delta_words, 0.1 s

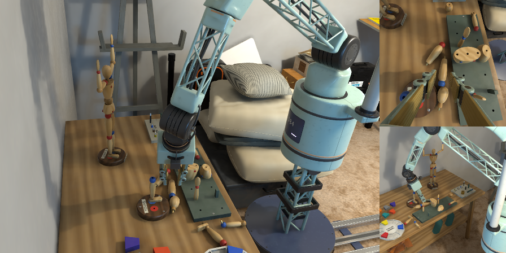R -10 799 984, -3 93 37, 100 1 5, 40. Camera 889, 3 50 86, 100 -7 0

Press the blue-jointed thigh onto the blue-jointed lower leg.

R right 2 down 3 near 3 tipaway 0
